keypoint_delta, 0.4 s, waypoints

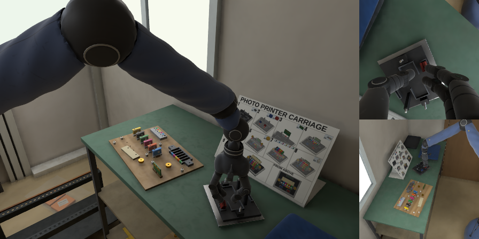R 162 669 695, -1 100 0, -95 -1 30, 19, tips 0 -21 177, 15 22 179, -15 18 178. Base. Camera 736, 0 47 88, 100 1 0

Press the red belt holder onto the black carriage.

R501513498497499502505499499t500502500i500494498m500501500 B500500500
